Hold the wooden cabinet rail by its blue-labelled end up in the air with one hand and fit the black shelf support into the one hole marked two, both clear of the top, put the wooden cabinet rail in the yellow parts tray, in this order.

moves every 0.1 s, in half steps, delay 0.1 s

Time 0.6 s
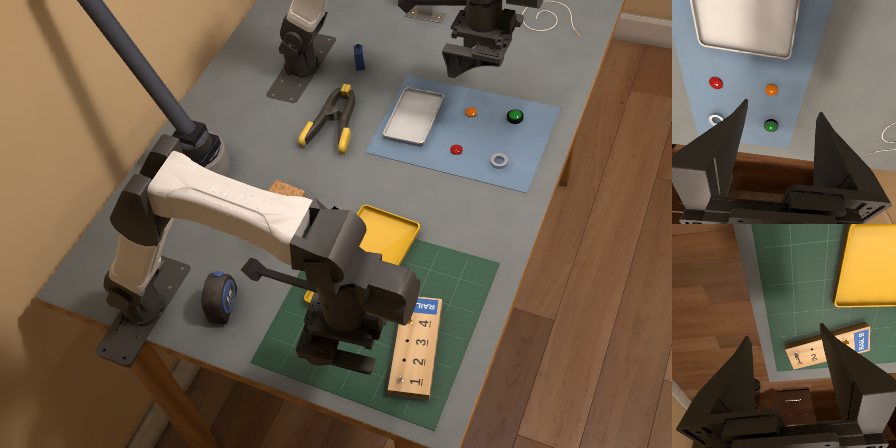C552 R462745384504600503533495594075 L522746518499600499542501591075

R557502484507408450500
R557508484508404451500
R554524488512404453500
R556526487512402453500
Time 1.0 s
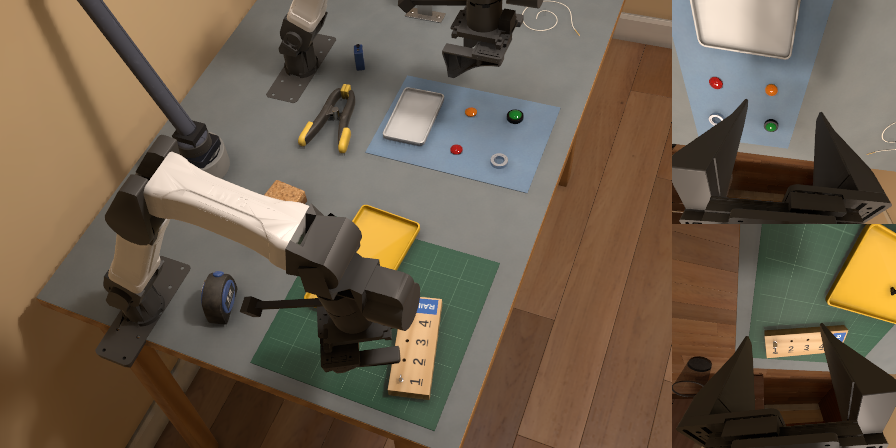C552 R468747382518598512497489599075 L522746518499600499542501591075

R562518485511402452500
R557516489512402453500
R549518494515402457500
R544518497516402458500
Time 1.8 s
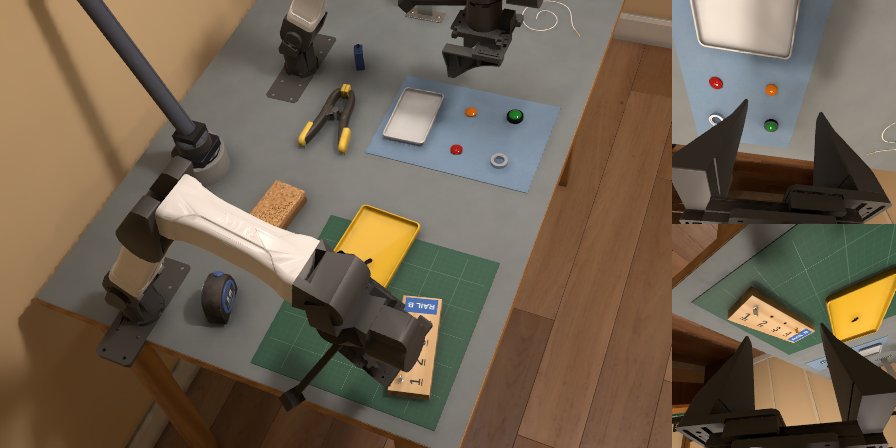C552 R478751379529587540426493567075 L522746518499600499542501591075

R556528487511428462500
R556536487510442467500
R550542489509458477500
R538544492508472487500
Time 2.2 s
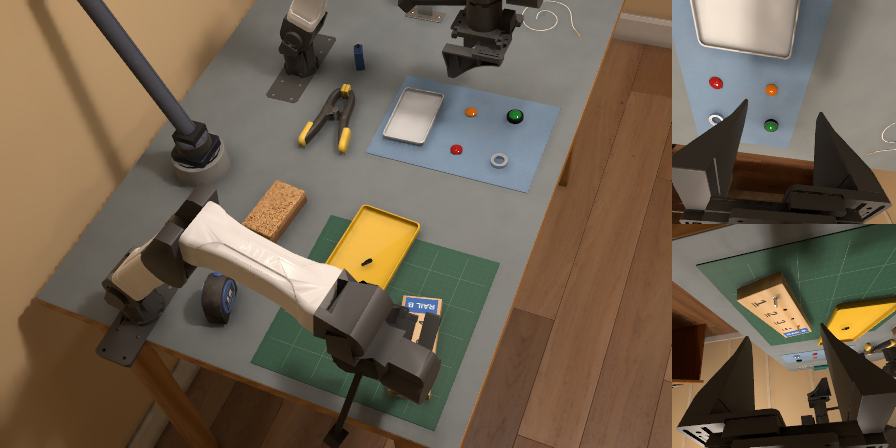C552 R485754376528581551410505543075 L522746518499600499542501591075

R524542496
R515534497
R509528499507496500500
R506520498
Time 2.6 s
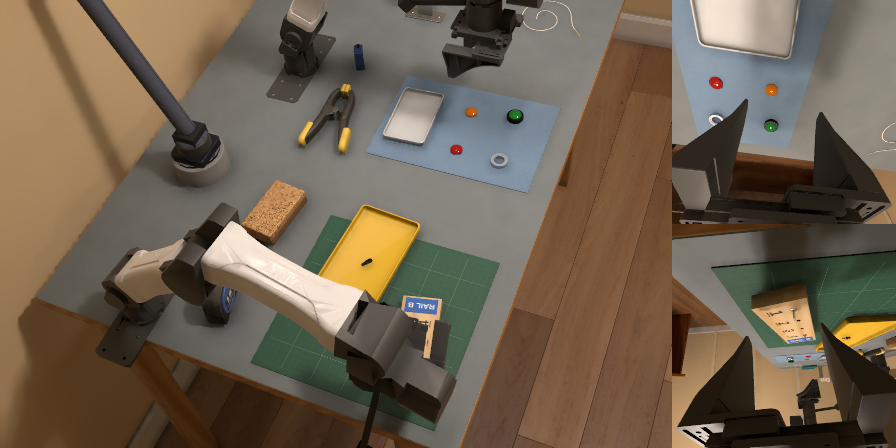C552 R489759375526579555406507535075 L522746518499600499542501591075

hold
hold
hold
R504510499
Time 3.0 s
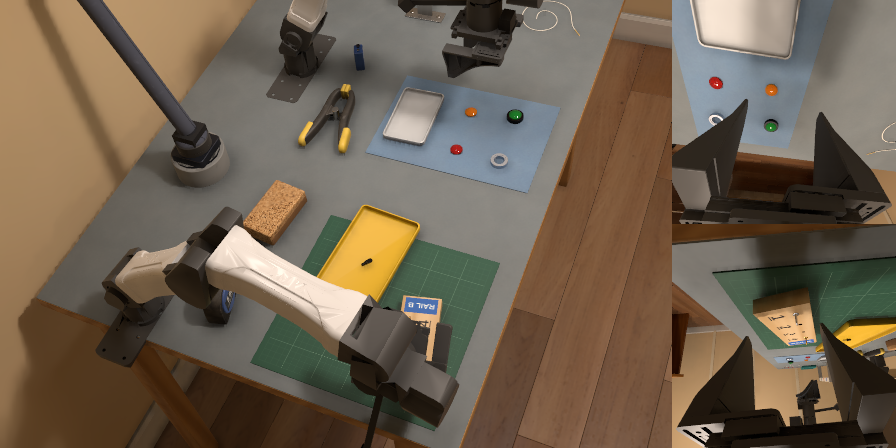C552 R489761375526579556406507534075 L522746518499600499542501591075

R507528503500496500500
R509548503496492501500
R507562507494492502500
R502576511493492504500
R497576509494492506500
R500566507493492504500
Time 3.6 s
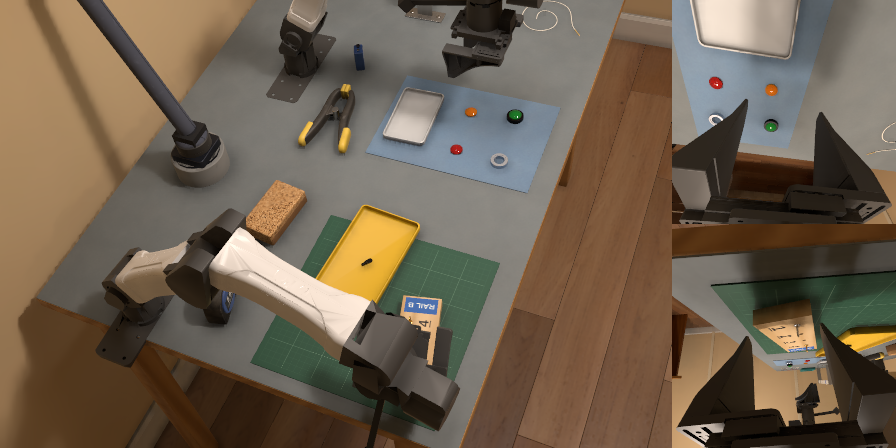C552 R490765376525579555406507532075 L522746518499600499542501591075

R501554504
R499546503495494503500
hold
hold
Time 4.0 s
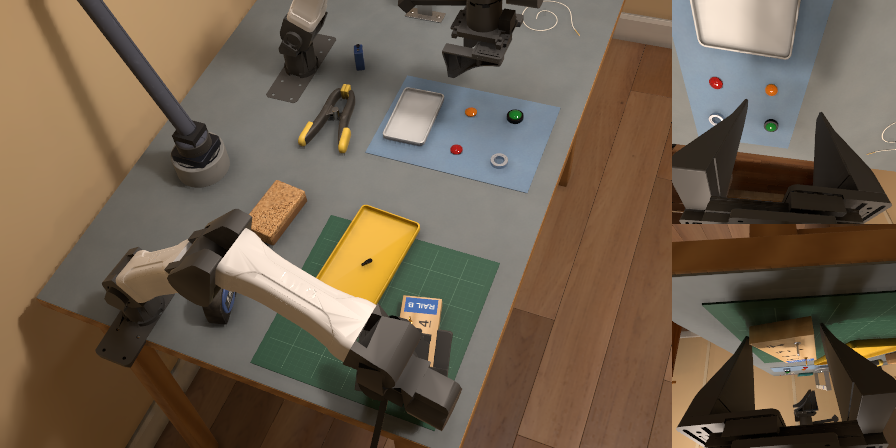C552 R490769377524580555405507531075 L522746518499600499542501591075

R495534503499496506460
R495534503499496506460
R497534502498496504460
R503532501497496502490
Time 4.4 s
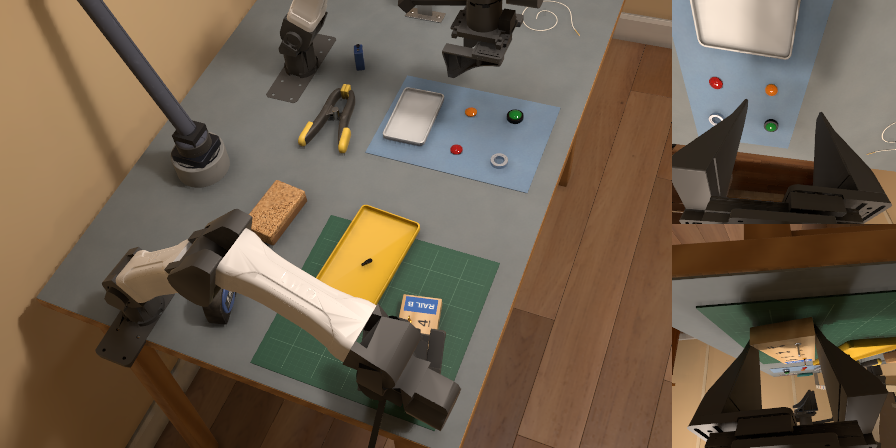C552 R489770377522581555405506531060 L522746518499600499542501591075

R503532501497496502490
R503532501497496502490
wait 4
R499484506501498502500 L498496472489520495500
R498440511504502499500 L499490443480542487500
R507410517505506497500 L492486412470564484500
R522390526506510494500 L483478384464582478500
R538396561504510492500 L477468367460592476500
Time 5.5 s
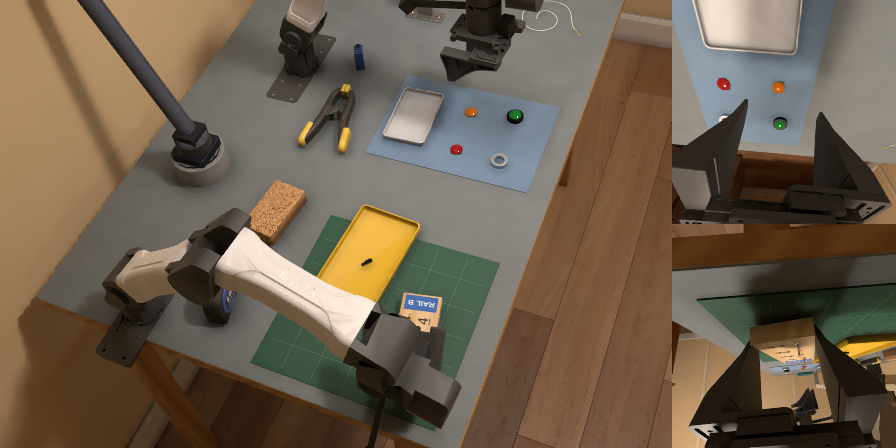C552 R489766377522580555405505531060 L522746513501600495553504585075

R551414606506506491500 L476458362458596473500
R552428648 L476454362458596473500
R555440674507500493500 L477458364458596473500
R559464679507498496500 L478470366460596476500
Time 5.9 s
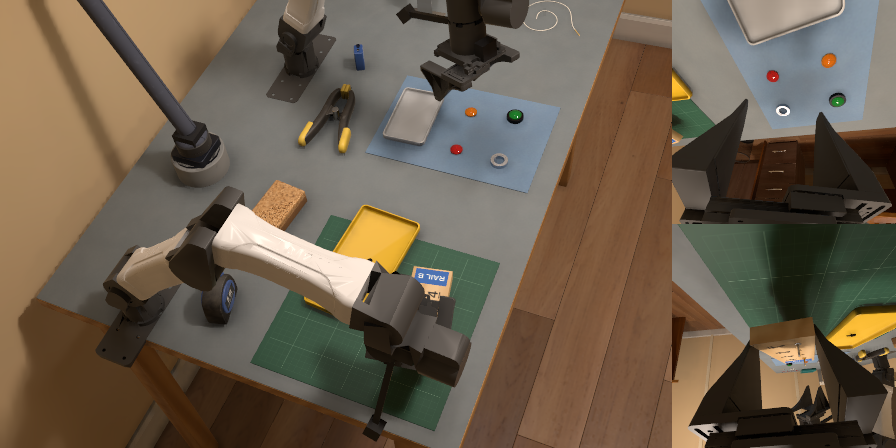C552 R494758387523581554405506532060 L518743496504598479582509557075

R565482668503500498500 L479482363461596480500
R562486648503500498500 L478480361461594480500
R552482633503502498500 L478482361462590479500
R544476610502502496500 L477488367466582482500
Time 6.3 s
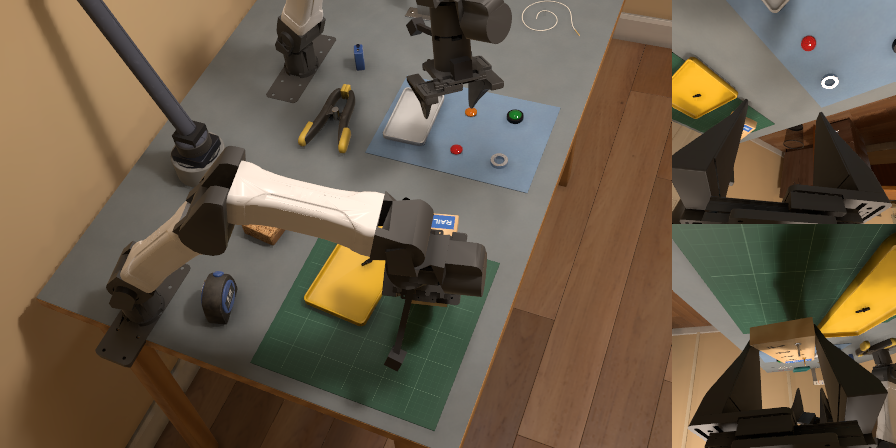C552 R500757411520580556404504528060 L513741481500593464598507521075

R540472589 L476496377471570485500
R537472564500504493500 L479504392478554488500
R534474547500504493500 L484510407482540491500
R529480533 L488514424486528493500
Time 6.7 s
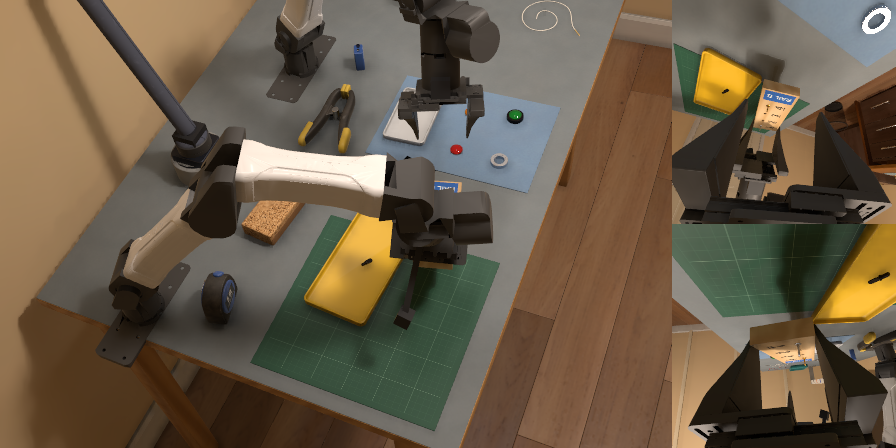C552 R503755425519580557404504527060 L510740467494589455600502491075

R525486524500502493500 L491518439489520495500
L494518451493514497500
R518494509 L497516459494510499500
R517494508499500496500
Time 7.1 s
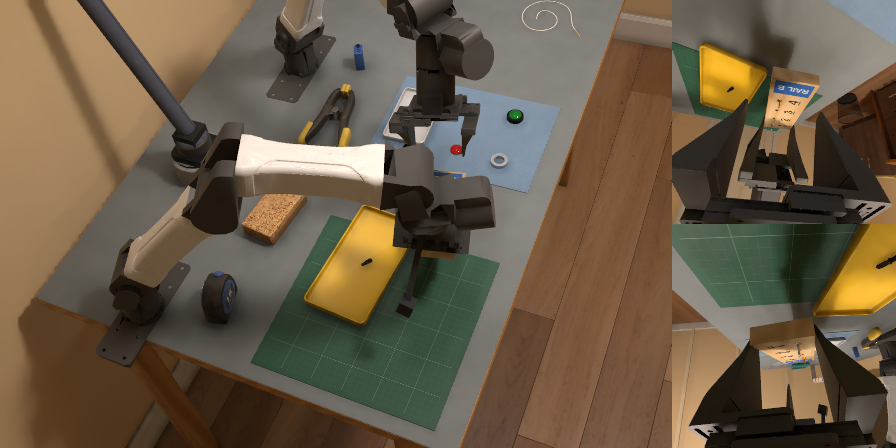C552 R505753428520579557404505527060 L508742461492588454598500482075

L498506472
hold
hold
L511508481494502502500
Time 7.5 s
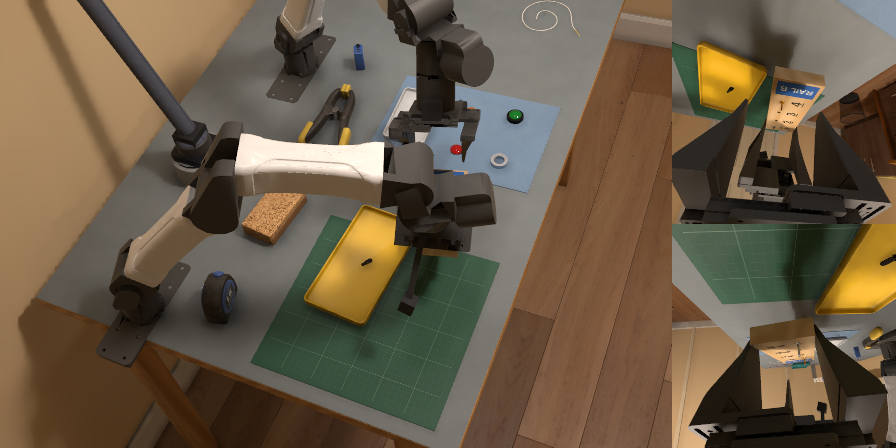C552 R506752428521579557404506527060 L508743459491588453598500481075

L523516480492500503500
L529524476493498504500
L532530472492498506500
L532530472
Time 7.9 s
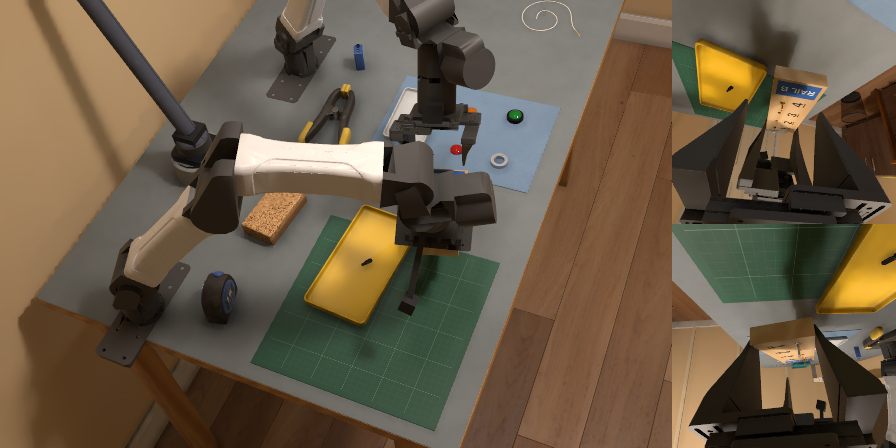C552 R506752428521579557404506527060 L509744458491588453598501482075

L528524474493500504500
L522516476
L519510478
hold
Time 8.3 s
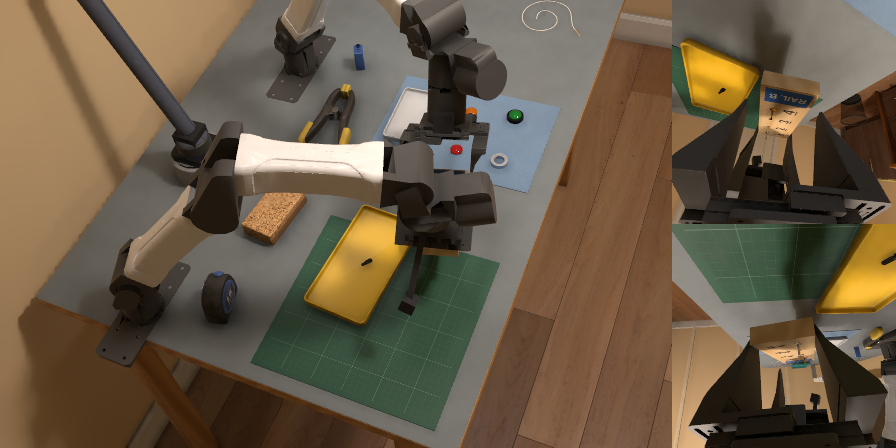C552 R506752428521579557404506527060 L511748456489587452598503483075

L513506487
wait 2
L503526491500502500500
L496544493503502498500
L494556494506504498500
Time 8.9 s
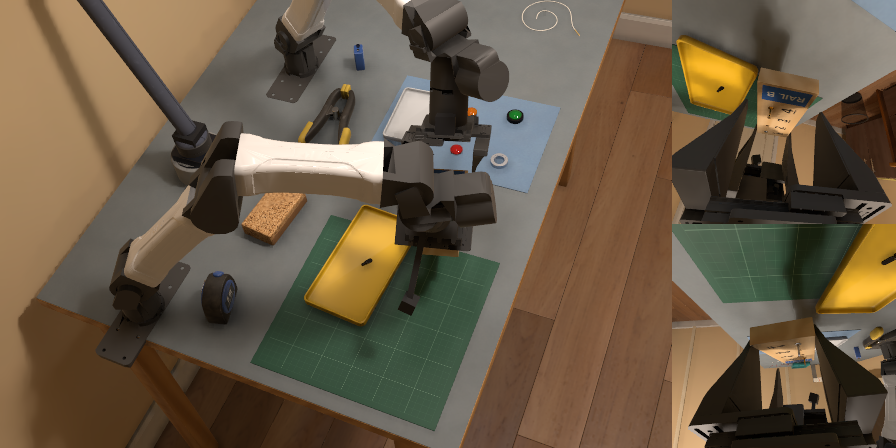C552 R506752428521579557404506527060 L512748456489587451598502482075

L491564497
L492562503
L494550502507502500500
hold
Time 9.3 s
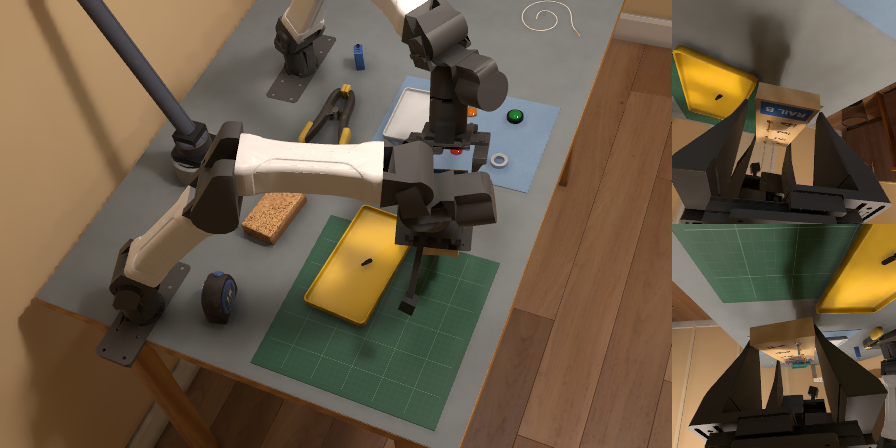C552 R506752428521579557404506527060 L511753456488587453598503482075

hold
L499528498
hold
L498528501504502499460
L497528502506502501460
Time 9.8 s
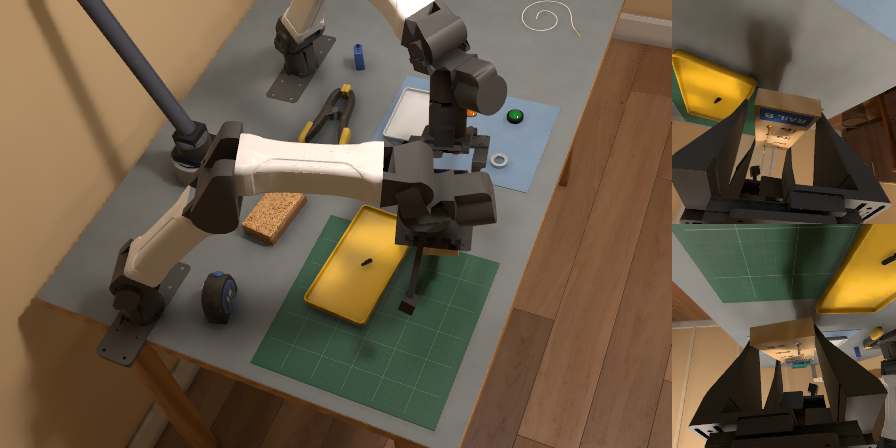C552 R506752428521579557404506527060 L511754455489587453598503482075

L497526502506502501460
L497526502506502501490
L496526501506502501490
L496526501506502501490
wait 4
R499502503500498500515 L499506496500502500500
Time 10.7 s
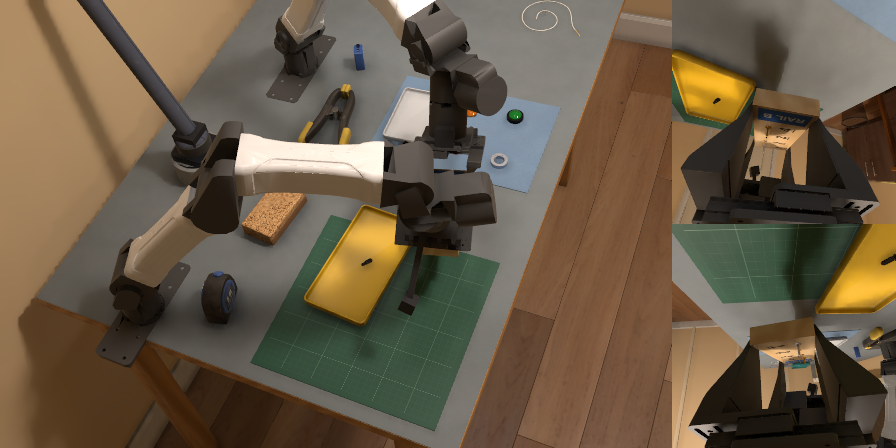C552 R506752428521579557404506527060 L511754455489587453598502481060

R492498496499498503500 L502490496494502499500
R492484462496508501500 L503480512
R490474430488520501500 L502472535494504502500
R466484434476538514500 L498466562497502507500
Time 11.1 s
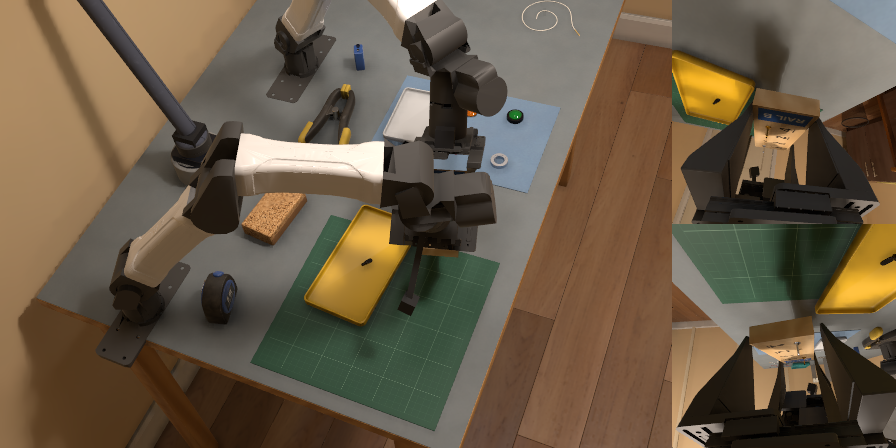C552 R505752427521580557404506528075 L511754456489587453598502482060

R437500448462556525500 L494456585498498511500
R409508479452568536500 L517440594498486516500
R397512511445572541460 L539430592496474519500
R392510528440574544460 L551424577494470521500
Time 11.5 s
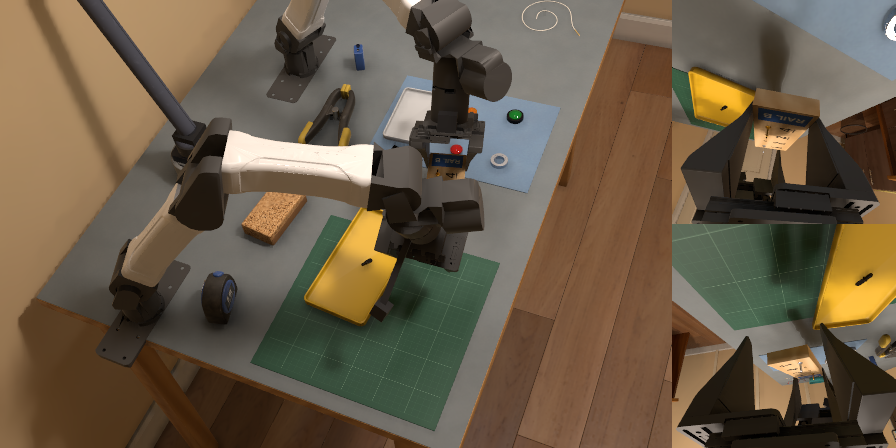C552 R497754421520588543410499544073 L512753466487588455599507485060

R394510536439576545462 L554422560493470519500
R406514531439576542500 L545420540490474514500
R415520527440572540500 L533432524492478513500
R430522525448564534500 L517456518494484513500
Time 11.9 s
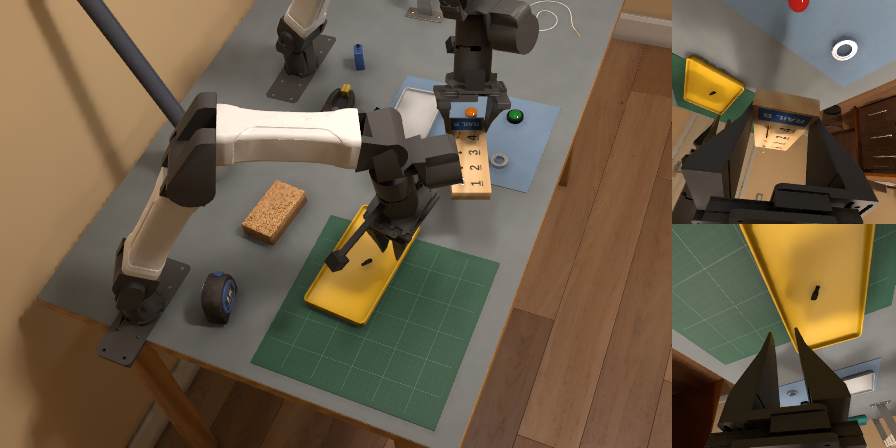C552 R486756429510598518425496565024 L521744475490587452599511498060

R445530522457552529500 L508474512497488514500
R458550513465540523500 L506484506
R467562508473530518500 L510488501495494511500
R476558499482520512500
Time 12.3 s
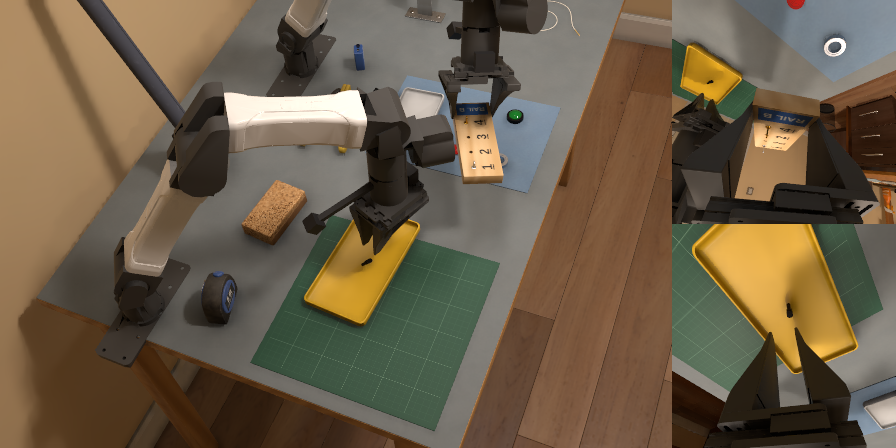C552 R478760433500600500440500580024 L523740478489587451599514503060

R479554494
R484548494491508508500
R489542495
L503494491495498503500
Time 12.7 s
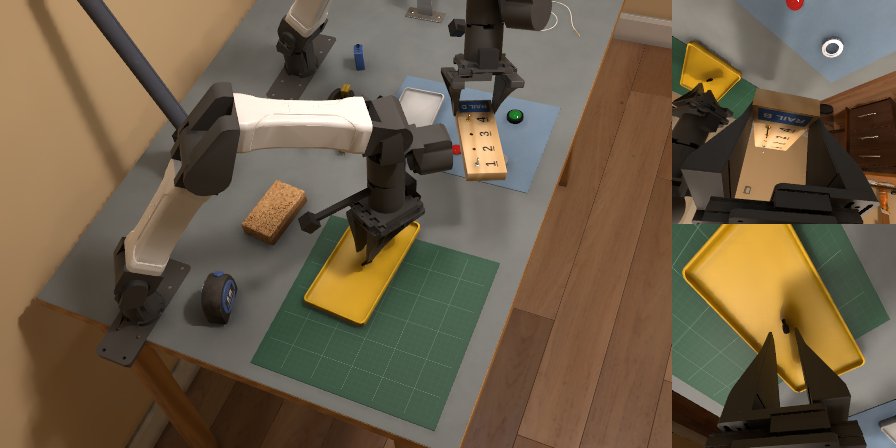C552 R475764433496600495445502583024 L524739479489586451599516505060

R496526498495502503500
hold
hold
R504520507503496501493
R508520516511492498500
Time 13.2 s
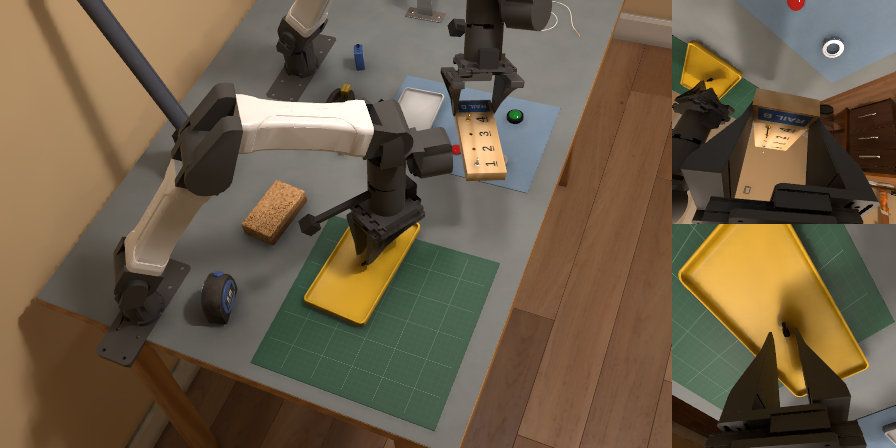C552 R475766433496600494445502584024 L524739479488586451599516505060

R510524519512490497500
R508526519
R504524517
R499522513507494500500
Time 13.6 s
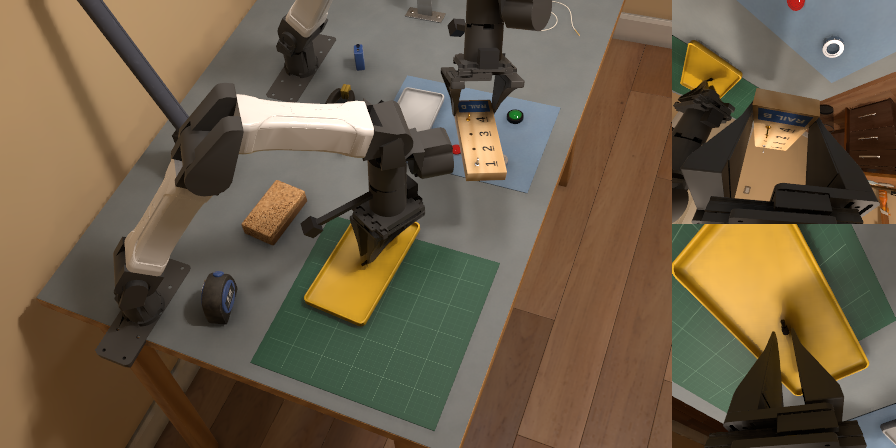C552 R476767434497600497444501583017 L524739479488586451599516505060

hold
hold
hold
hold
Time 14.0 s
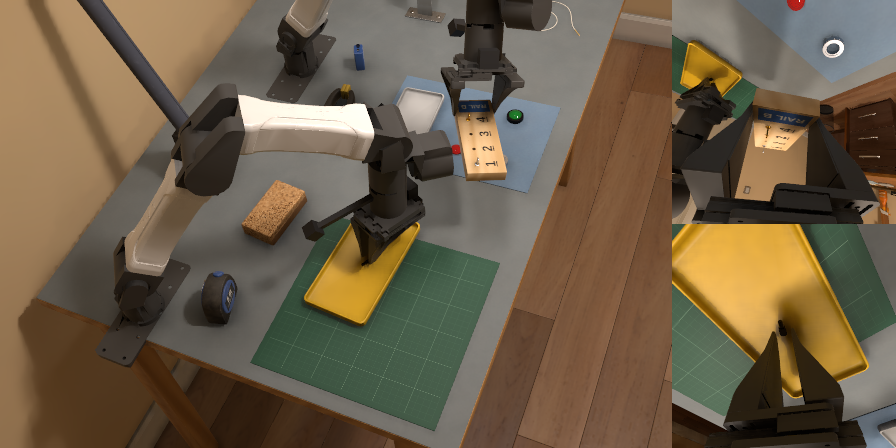C552 R476768435498600499443500582017 L524739479488586451599516505060

R502516499497502499500
R503524491493506500500
R501530487
R497534488492506503500
R492534488
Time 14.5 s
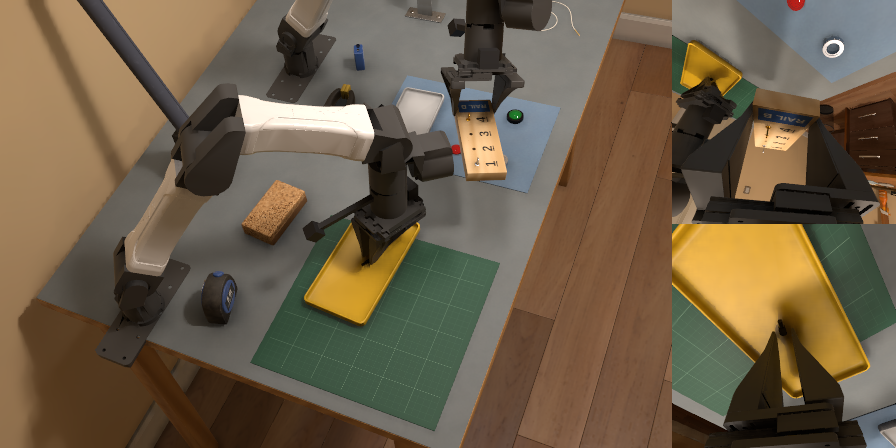C552 R477769435499600499443500582017 L524739479488586451599516505060

R492530491
hold
hold
R497512495497502502500
R499500498498500501496
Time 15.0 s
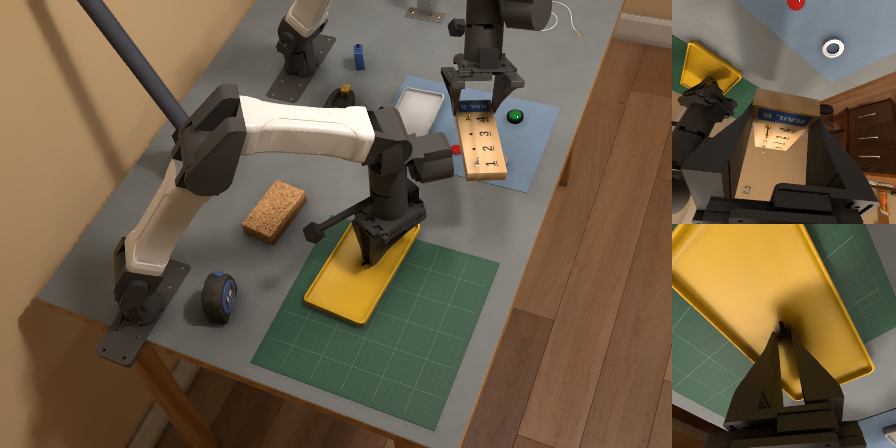C552 R477770434499600498444501583017 L524739479488586451599516505060

R500498500500500500500
R502498499500500500497
R502498499500500500497
R503498498500500500497
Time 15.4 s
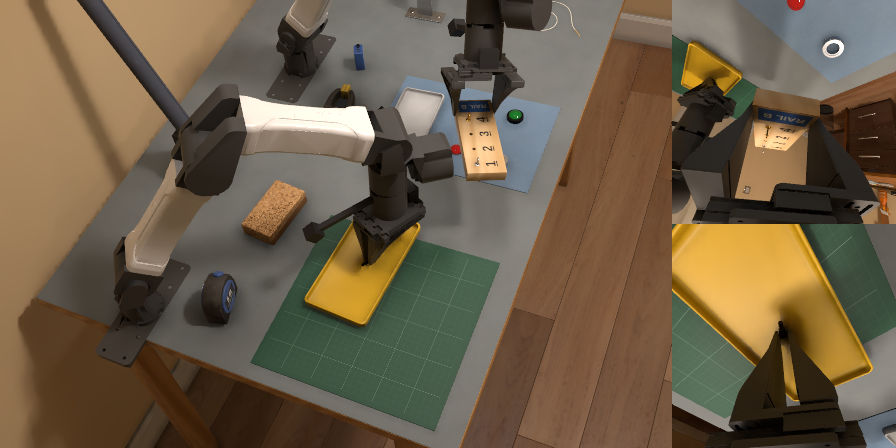C552 R477770434499600498444501583010 L524739479488586451599516505060

hold
R503498498500500500497
hold
R504494499
R504474499501500497500
R507454500499500496500
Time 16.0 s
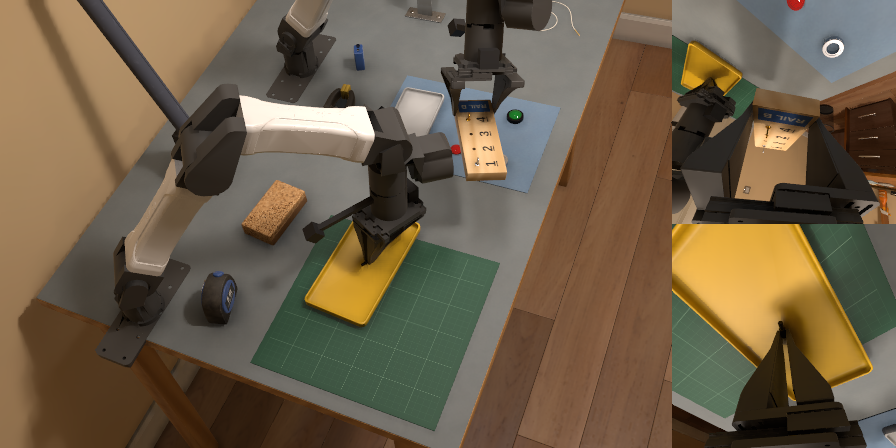C552 R477770434498600498444501583007 L524739479488586451599516505060

R507452500
R507454500
hold
R502472499499500496500
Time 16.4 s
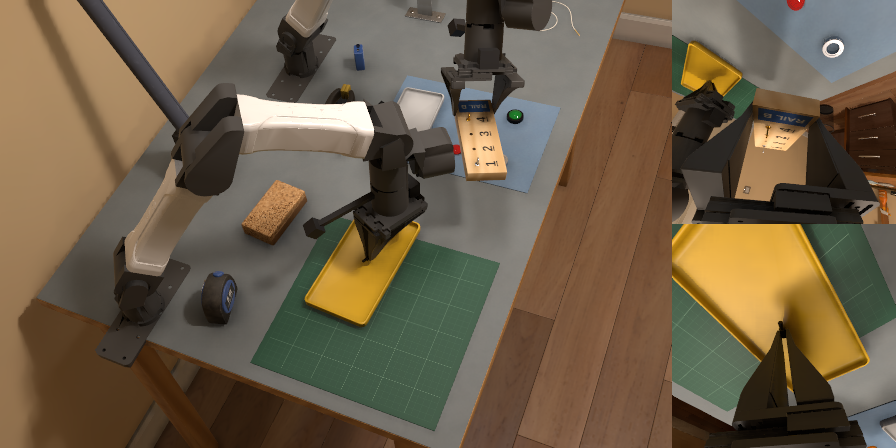C552 R478767434499600498444501583007 L524739479489586451599516505060

hold
hold
R499460498501500497500
R496442501502502499500
R513420508509504489500
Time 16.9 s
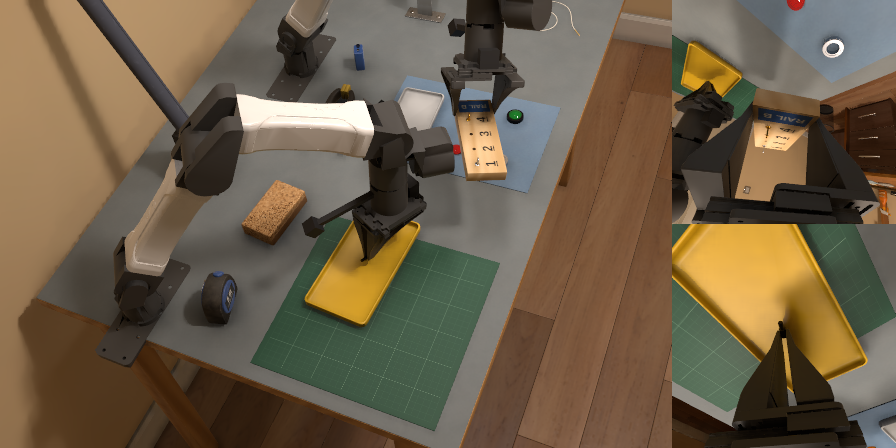C552 R477766434498600498444501583007 L524739479489586451599516505060

R540404521520508475500
R565396534530512454500
R584390543541514435500
R596388547547516419500
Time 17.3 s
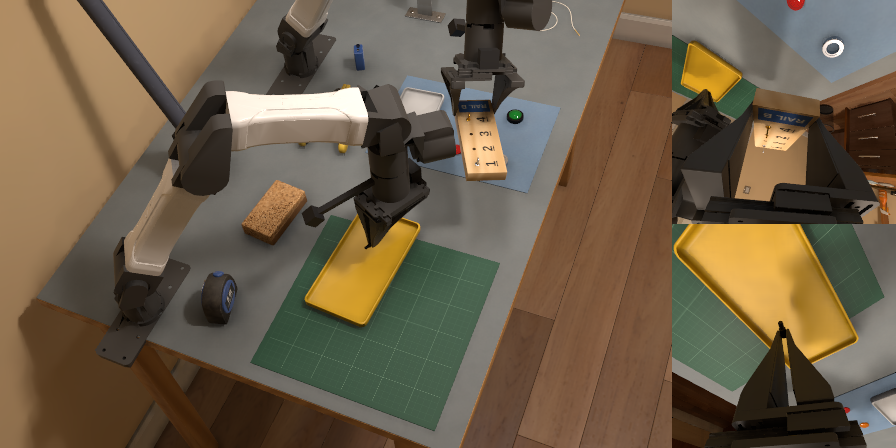C552 R480758436505600502446501584007 L524739479489586451599516505060

R602386550550518409500
R601388551554518407500
R605390550552518405500
R606386552554516404500
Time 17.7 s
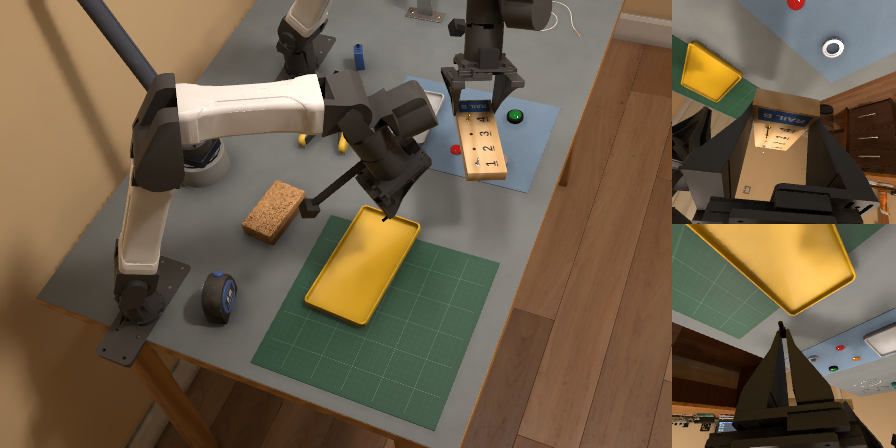C552 R489745440538591518452502588007 L524739479489586451599516505060

R605380550555516401500
R600370556556514400500
R593362561557512398500
R589354554556514396500
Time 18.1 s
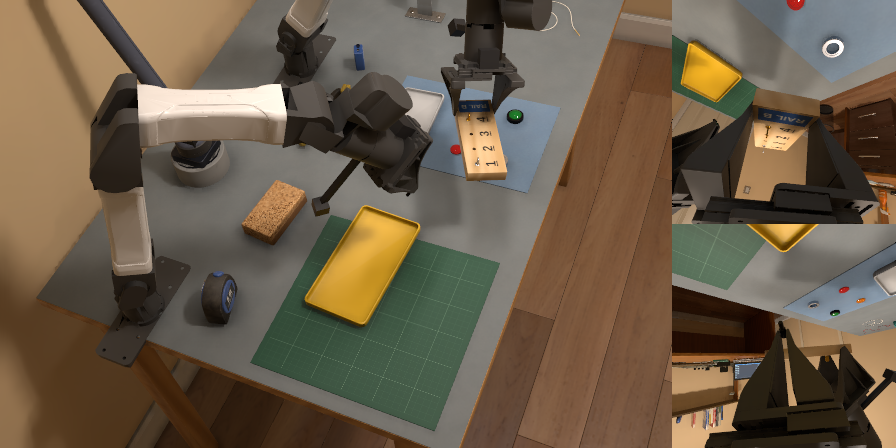C552 R499735446567567530459500591007 L524739479489586451599516505060

R586356546553518395500
R583384541550520405500
R575416541547518416500
R569446539541514432500
